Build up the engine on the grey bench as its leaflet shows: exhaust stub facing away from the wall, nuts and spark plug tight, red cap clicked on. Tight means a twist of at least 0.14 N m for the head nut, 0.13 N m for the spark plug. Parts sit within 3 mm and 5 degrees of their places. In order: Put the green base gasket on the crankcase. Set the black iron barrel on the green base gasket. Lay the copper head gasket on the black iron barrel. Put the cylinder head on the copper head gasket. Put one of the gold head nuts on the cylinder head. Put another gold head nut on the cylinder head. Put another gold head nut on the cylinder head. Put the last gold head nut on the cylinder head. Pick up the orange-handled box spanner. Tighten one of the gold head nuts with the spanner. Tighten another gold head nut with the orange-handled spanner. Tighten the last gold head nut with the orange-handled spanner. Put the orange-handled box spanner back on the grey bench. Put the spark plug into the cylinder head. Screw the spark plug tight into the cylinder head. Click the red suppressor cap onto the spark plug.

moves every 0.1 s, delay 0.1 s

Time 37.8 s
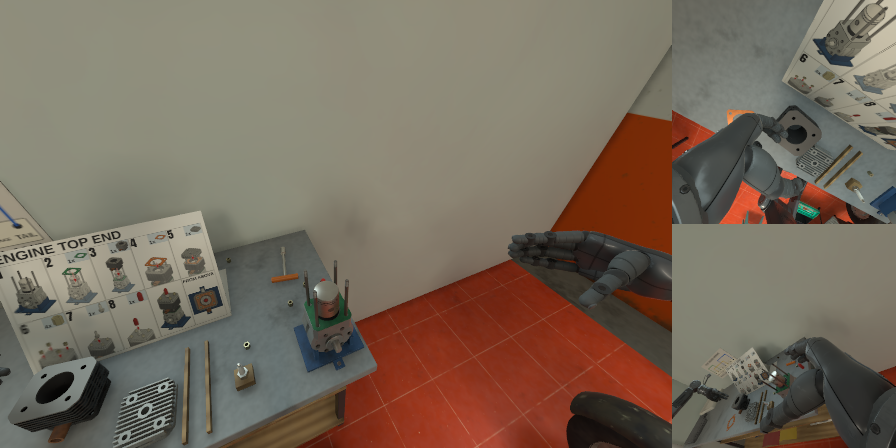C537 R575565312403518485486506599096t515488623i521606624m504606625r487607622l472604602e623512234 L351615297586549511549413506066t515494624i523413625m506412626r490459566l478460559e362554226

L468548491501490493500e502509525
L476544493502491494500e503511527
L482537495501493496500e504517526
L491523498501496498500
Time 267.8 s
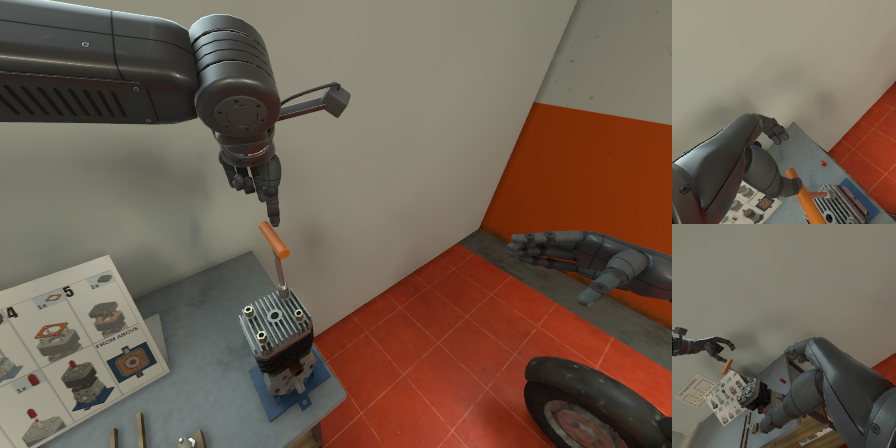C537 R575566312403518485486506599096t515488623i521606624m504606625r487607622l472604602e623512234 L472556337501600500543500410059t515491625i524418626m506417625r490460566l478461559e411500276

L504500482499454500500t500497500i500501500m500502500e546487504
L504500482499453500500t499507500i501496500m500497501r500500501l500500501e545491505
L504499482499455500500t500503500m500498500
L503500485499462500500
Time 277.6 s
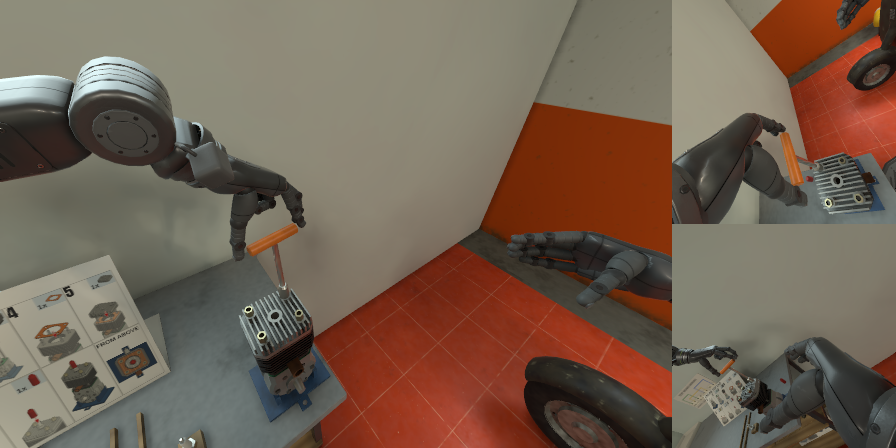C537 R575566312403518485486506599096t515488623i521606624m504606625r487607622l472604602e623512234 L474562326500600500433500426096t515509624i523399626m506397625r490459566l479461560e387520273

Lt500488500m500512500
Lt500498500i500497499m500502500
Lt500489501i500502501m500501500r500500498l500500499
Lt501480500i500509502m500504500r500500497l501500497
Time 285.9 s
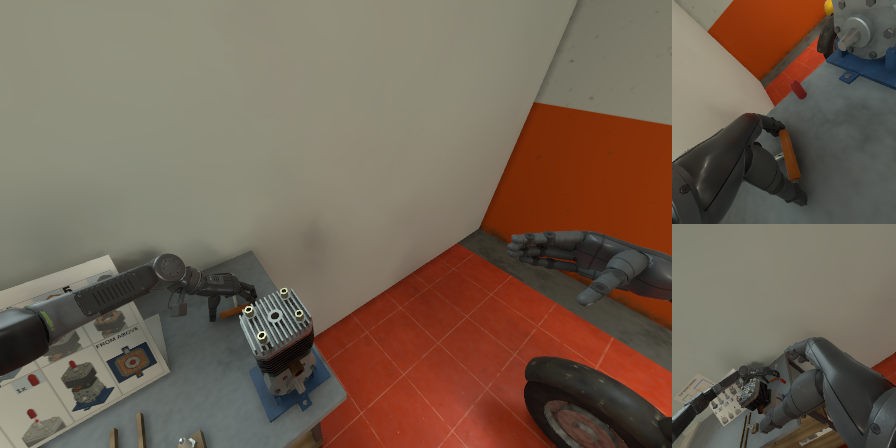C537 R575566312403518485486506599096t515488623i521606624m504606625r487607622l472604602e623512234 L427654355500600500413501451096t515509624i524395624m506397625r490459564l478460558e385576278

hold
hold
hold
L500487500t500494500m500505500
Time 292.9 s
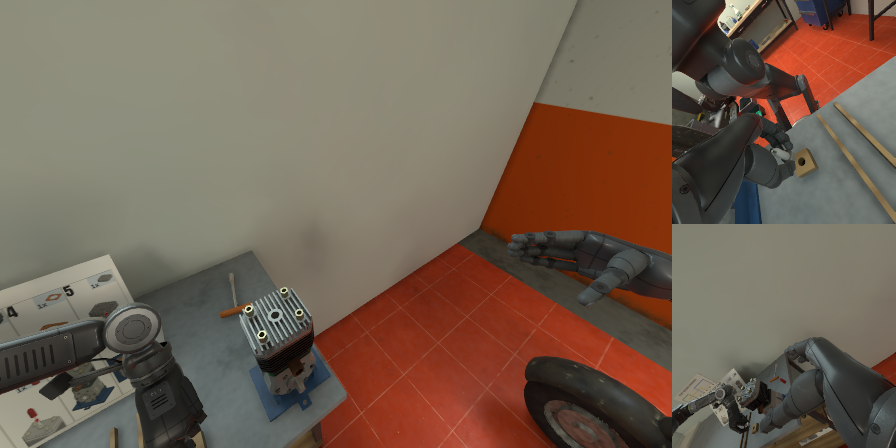C537 R575565312403518485486506599096t515488623i521606624m504606625r487607622l472604602e623512234 L432639281500600500441500581015t515468624i524439625m506438625r490458556l478459551e368565255

L501484501500496500500
L502469503500491500500
L504454504500485500500
L505445505500480500500
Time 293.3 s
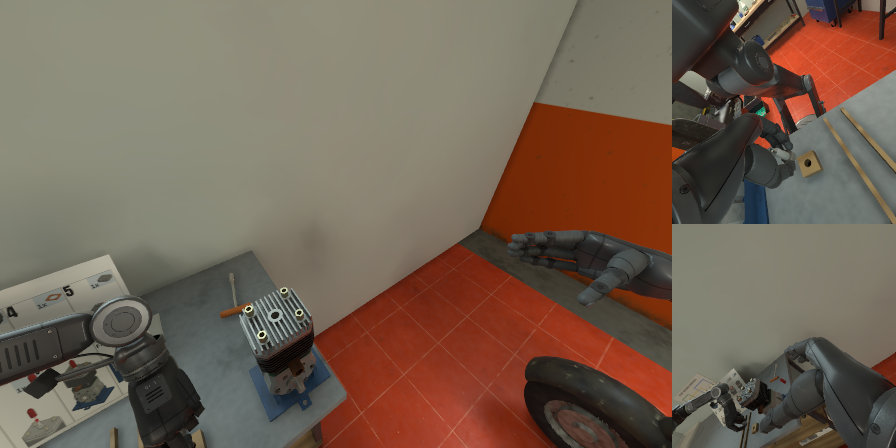C537 R575565312403518485486506599096t515488623i521606624m504606625r487607622l472604602e623512234 L433631281500600500435500576015t515468624i524439625m506438625r490458556l478459551e367563253

L507441507500476500500e493478482
L509442508500472500500
L511444510500469500500
L512447511500467499500
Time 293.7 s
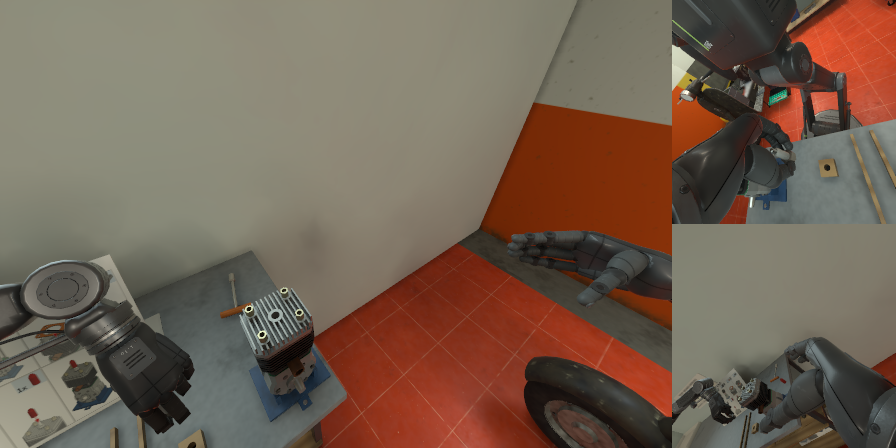C537 R575565312403518485486506599096t515488623i521606624m504606625r487607622l472604602e623512234 L437606284499600500411499545015t515468624i524439625m506438625r490458556l478459551e364554244

L512452512500466499500
L513458511500466500500
L514462512500465500500
L514467512500465499500
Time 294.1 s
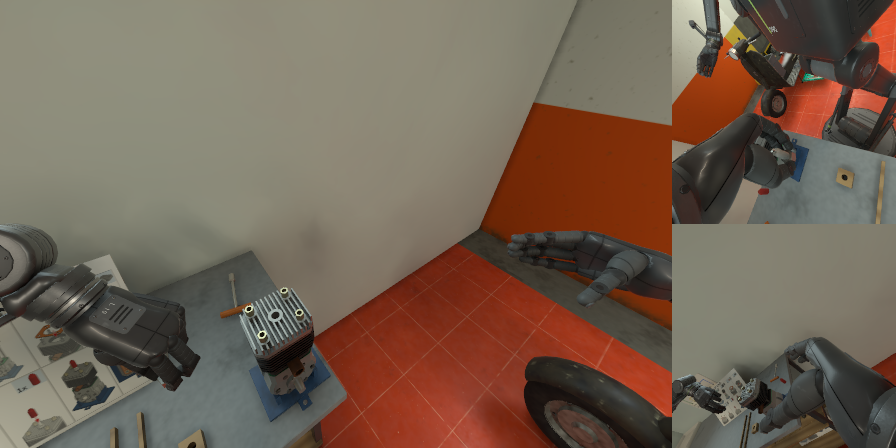C537 R575565312403518485486506599096t515488623i521606624m504606625r487607622l472604602e623512234 L441591288499600500400499507015t515468624i524439625m506438625r490458556l478459551e363551241

L514471513500465499500e500487497
L514475512500465499500e502485501
L514478513500466500500
L514480513500465500500
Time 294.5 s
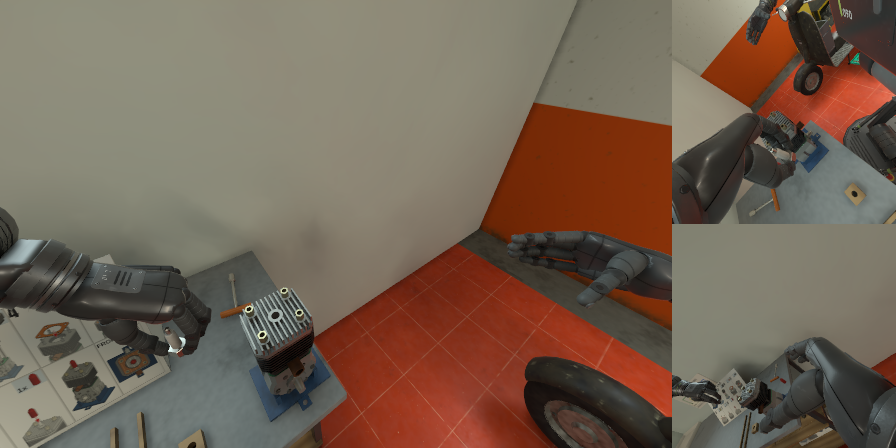C537 R575566312403518485486506599096t515488623i521606624m504606625r487607622l472604602e623512234 L447580293499600500408500461015t515468624i524439625m506438625r490458556l478459551e363546240

L514483513500465500500
L514486513500465499500
L514489513500465499500
L514491513500465499500e517470528
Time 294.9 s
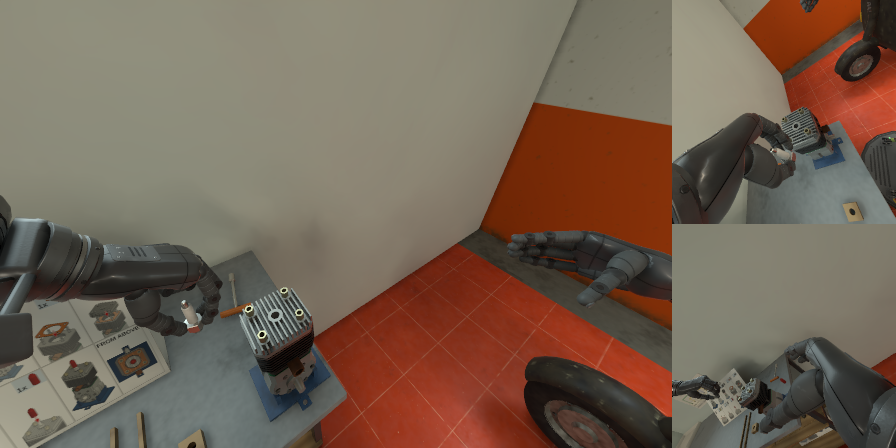C537 R575565312403518485486506599096t515488623i521606624m504606625r487607622l472604602e623512234 L453573298499600500436500424015t515468624i524439625m506438625r490458556l478459551e366539246

L515493513500465500500
L515495513500464500500
L514498512500465500500
L513500512500465500500
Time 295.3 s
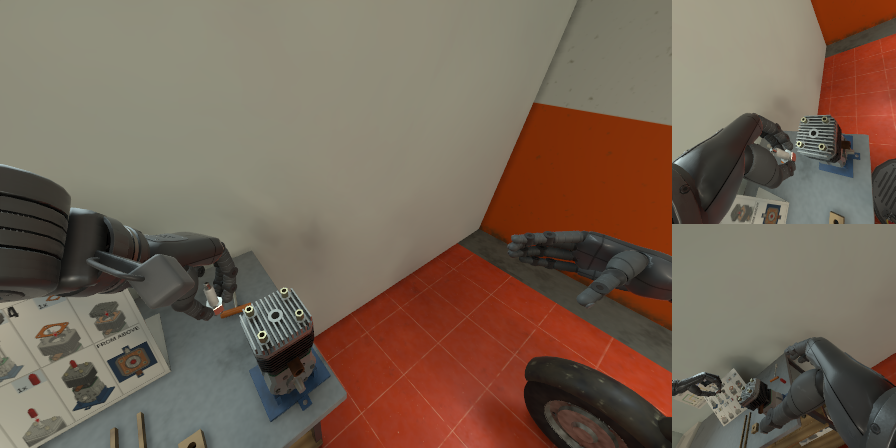C537 R575566312403518486486506599096t515488623i521606624m504606625r487607622l472604602e623512234 L459571302499600500478499403015t515468624i524439625m506438625r490458556l478459551e374527259

L513502512501465500500
L513504513501465500500e546471534
L513507512500465500500e548475531
L513509511500465500500t500486496m500509497l500499500e549481530
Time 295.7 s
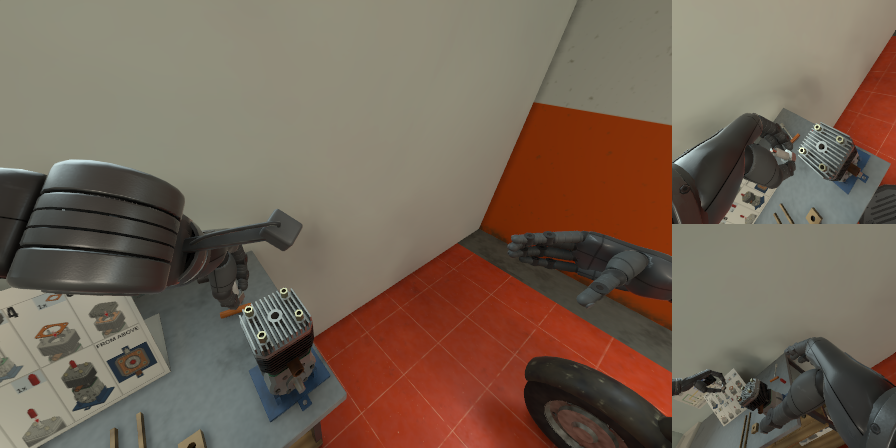C537 R575566312403518485486506599096t515488623i521606624m504606625r487607622l472604602e623512234 L464573307499600500524500403015t515468624i524439625m506438625r490458556l478459551e389516273

L513513511500465500500e548489529
L512516511501465500500e547492526
L511520511500466500500e548489519
L510523510500466500500e547492517
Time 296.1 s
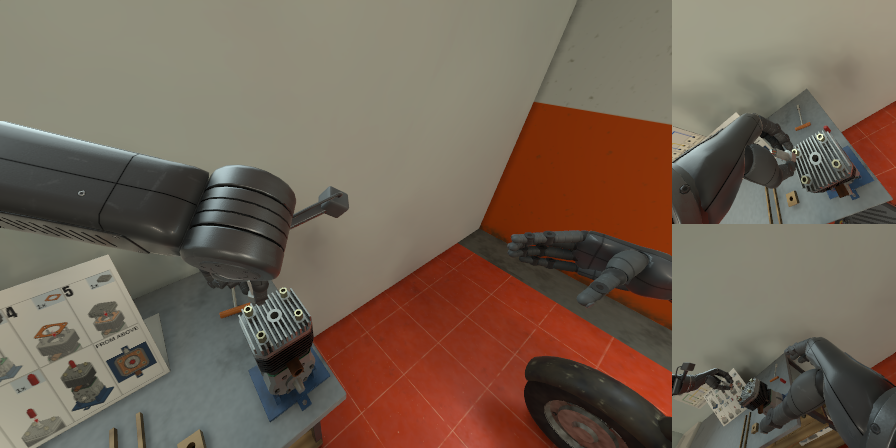C537 R575565312403518485486506599096t515488623i521606624m504606625r487607622l472604602e623512234 L469578311499600500566500425015t515468624i524439625m506438625r490457556l478458551e408510284

L509526508501469500500
L506526506501474500500
L503517504500484500500
L500507502500493499500
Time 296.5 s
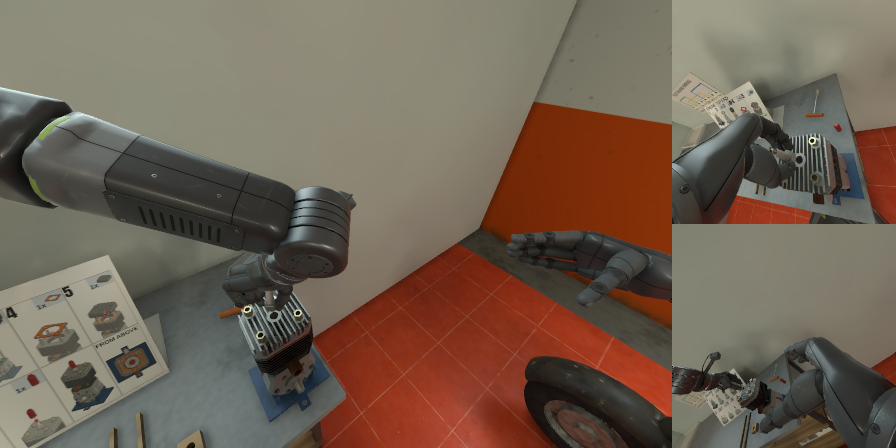C537 R575566312403518485486506599096t515488623i521606624m504606625r487607622l472604602e622512234 L472588314499600500590501456015t515468624i524439625m506438625r490457556l478458551e423510290

hold
L498499499
L499499499500500500500
L499500500
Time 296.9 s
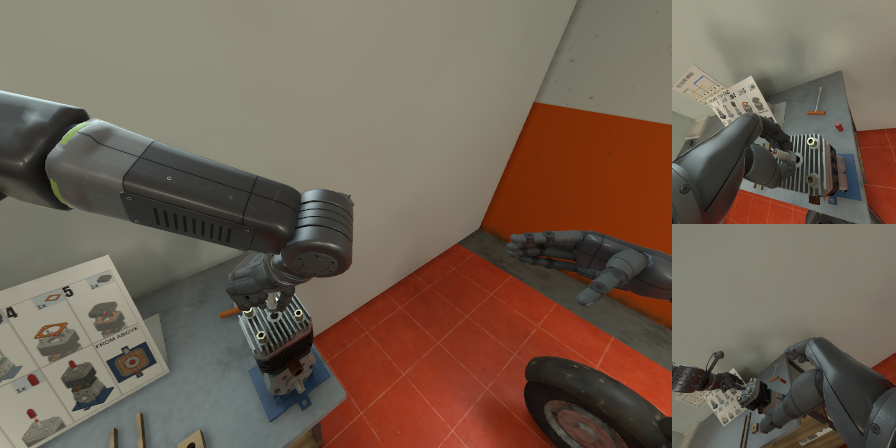C537 R575565312403518485486506599096t515488623i521606624m504606625r487607622l472604602e623512234 L473589314500600500591500458015t515468624i524439625m506438625r490457556l478458551e425512292

L498503500
L497505500
L496506500500499499500
L497505500
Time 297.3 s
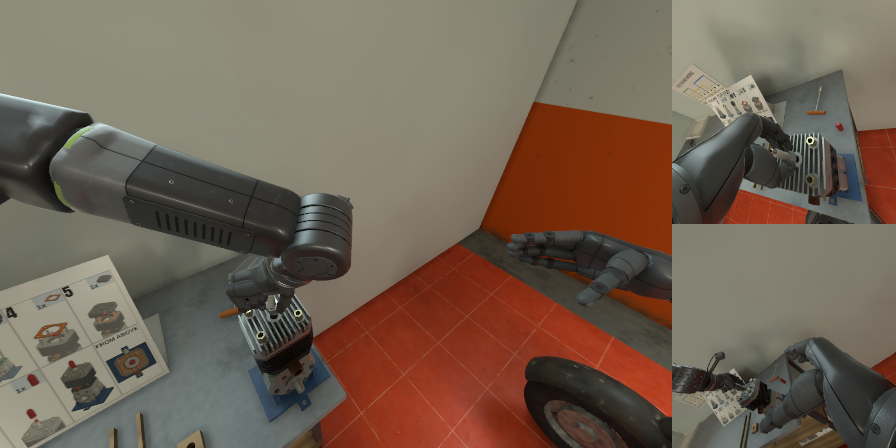C537 R575566312403518485486506599096t515488623i521606624m504606625r487607622l472604602e623512234 L472590314499600500591501459015t515468624i524439625m506438625r490457556l478458551e425512292

hold
hold
L499499500
hold
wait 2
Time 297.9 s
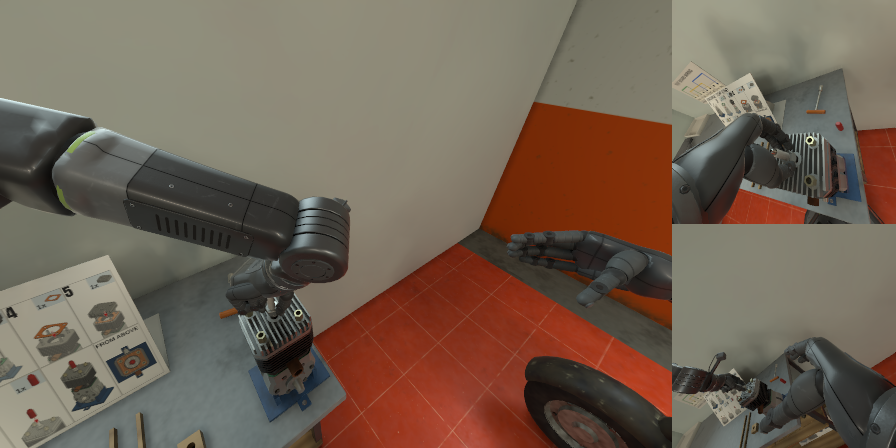C537 R575566312403518485486506599096t515488623i521606624m504606625r487607622l472604602e623512234 L472591314500600500591500459015t515468624i524439625m506438625r490457556l478458551e424513292

L498499500
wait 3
L499500500
L499502500
L499504500
L499505500
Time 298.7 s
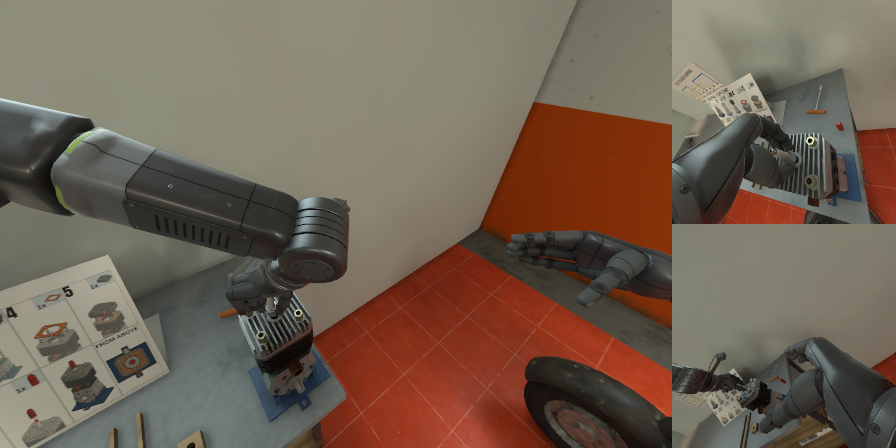C537 R575566312403518485486506599096t515488623i521606624m504606625r487607622l472604602e623512234 L472591314500600500591500459015t515468624i524439625m506438625r490457556l478458551e424513292

L499505500
L499504500500501500500
L499503500500503500500
L499501500500507500500
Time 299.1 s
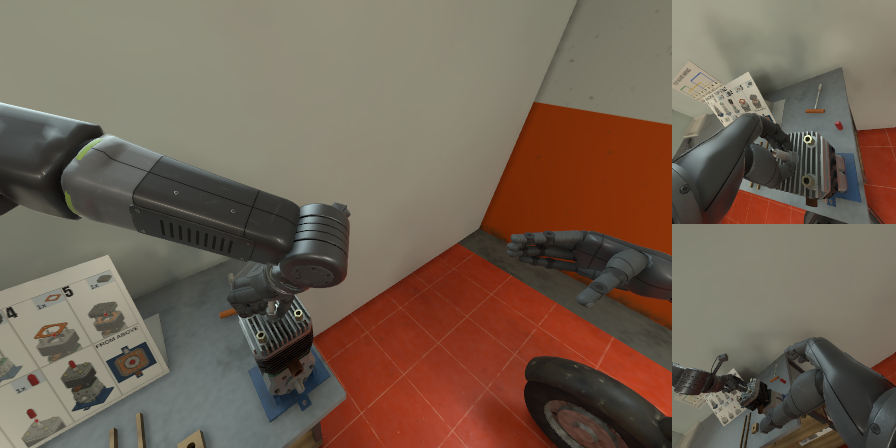C537 R575566312403518485486506599096t515488623i521606624m504606625r487607622l472604602e623512234 L472593314500600500591500459015t515468624i524439625m506438625r490457556l478458551e424514293

L499501500499512500500
L499501500499519500500
L499501500500528500500
L499501500500537499500e476498490
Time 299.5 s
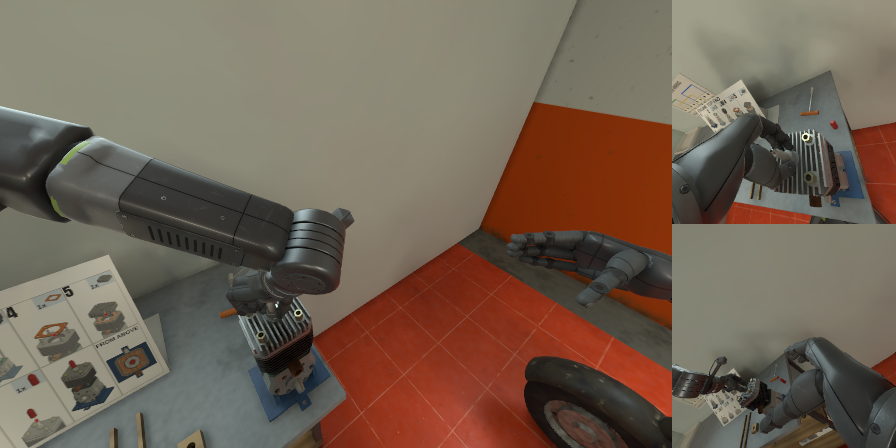C537 R575566312403518485486506599096t515488623i521606624m504606625r487607622l472604602e623512234 L472593314500600500584500446015t515468624i524439625m506438625r490457556l478458551e422514292

L499501500500548499500
L499501500500556500500e452506481
L499501500500561500500e444511475
L499501500500561500500
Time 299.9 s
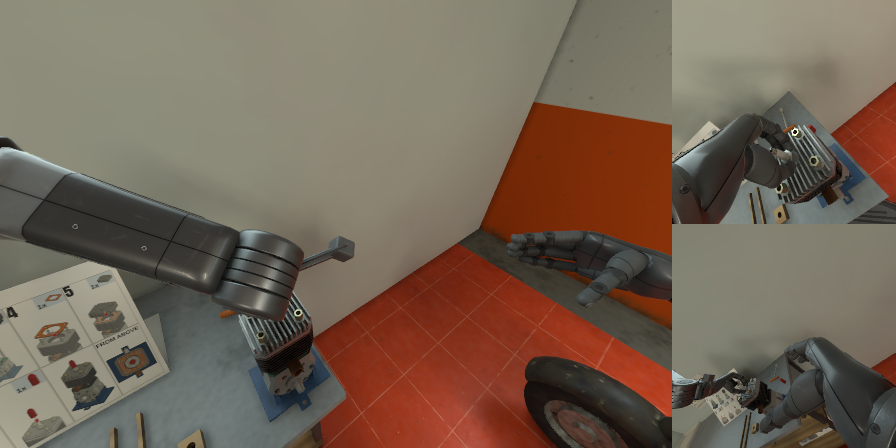C537 R575566312403518485486506599096t515488623i521606624m504606625r487607622l472604602e623512234 L472594315500600500530500405014t515468624i524440625m506438625r490457556l478458551e403516285

L499501500500558499500
L499502499500554499500e457514470
L499502499500549499500
L499501499500543500500
